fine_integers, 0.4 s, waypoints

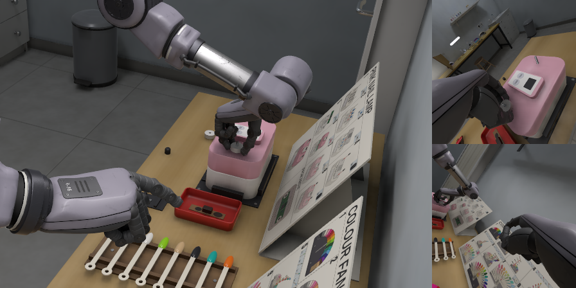R 329 -200 292, 35 33 -88, 64 60 48, 0, tips 32 78 95, 26 110 122, 5 41 64, -11 37 59, -27 36 54. L 328 326 117, 0 0 -100, 91 -41 0, 22, tips 15 -27 125, 22 -65 125, 5 -64 126, -11 -40 66, -27 -38 59. Base. Camera 539 -686 759, -21 82 -53, 95 30 10
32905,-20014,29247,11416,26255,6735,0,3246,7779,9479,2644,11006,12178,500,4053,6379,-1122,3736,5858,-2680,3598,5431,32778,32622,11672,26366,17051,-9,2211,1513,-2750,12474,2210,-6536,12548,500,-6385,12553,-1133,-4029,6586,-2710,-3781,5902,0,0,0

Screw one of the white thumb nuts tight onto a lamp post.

32920,-20016,29255,11416,26253,6736,0,3244,7862,9474,2673,11018,12174,500,4054,6370,-1112,3717,5836,-2673,3602,5423,32785,32528,11655,29284,11309,-35,353,1819,-5589,11433,2103,-4819,12050,500,-5113,11993,-1135,-4033,6175,-2711,-3782,5557,2,12,0
